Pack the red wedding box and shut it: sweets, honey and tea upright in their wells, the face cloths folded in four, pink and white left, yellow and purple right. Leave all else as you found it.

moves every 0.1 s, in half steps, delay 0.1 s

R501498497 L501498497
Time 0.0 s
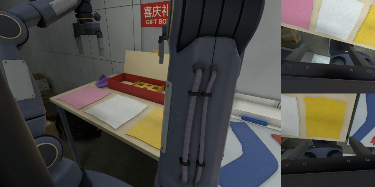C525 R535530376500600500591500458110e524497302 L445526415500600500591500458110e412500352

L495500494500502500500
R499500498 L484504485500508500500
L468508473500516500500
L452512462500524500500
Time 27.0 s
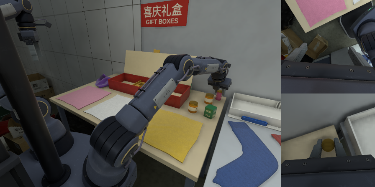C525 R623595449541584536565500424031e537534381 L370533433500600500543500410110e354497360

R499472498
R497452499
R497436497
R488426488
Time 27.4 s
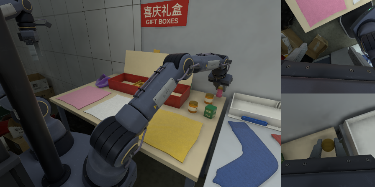C525 R622587449541584536565500424031e536532380 L370533433500600500543500410110e354497360

R479424479
R463428466500498500500e461432476
R449436455
R436452450500496500500
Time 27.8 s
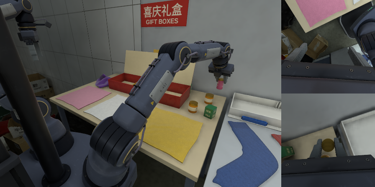C525 R617573444541583536566500425031e531523376 L370533433500600500543500410110e354497360

R424470449500492500500
R413484449498490501500
R407490454498490501500
R411496472498490501500
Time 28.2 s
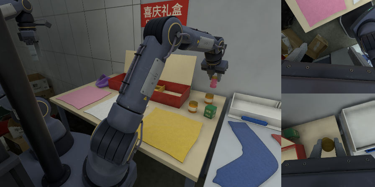C525 R597567432539583539571500430031e516501360 L370533433500600500543500410110e354497360

R411498492498488501500
R412500520498488501500
R412498542500488500500
R413500555501490502500
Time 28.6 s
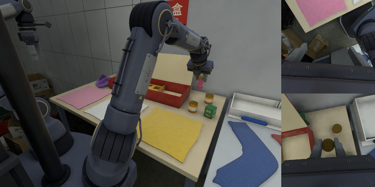C525 R581567434536584541576499435031e510496354 L370533433500600500543500410110e354497360

R413498559501490502500
R416498558500488500500
R413498559500488500500
R414498557500488500500
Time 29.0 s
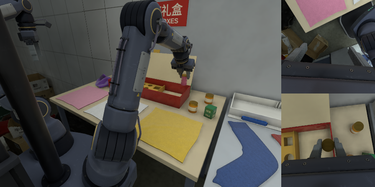C525 R560567448532584544582499442031e502495358 L370533433500600500543500410110e354497360

R413500559500488500500
R415500559500488500500
R414498557500488500500e462506533
R412498558501488502500
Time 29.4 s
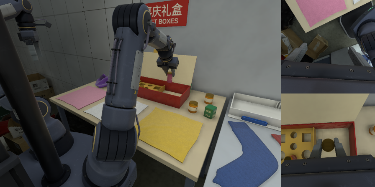C525 R541567461528584547587499450031e494497364 L370533433500600500543500410110e354497360

R416498558503488501500
R416500558502488499500
R415500559500488500500
R423502553500490500500
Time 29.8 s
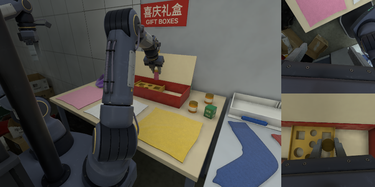C525 R522567474524584549591499458031e488499371 L370533433500600500543500410110e354497360

R429508547500490500500
R447520533
R469532519501496502500
R486544508
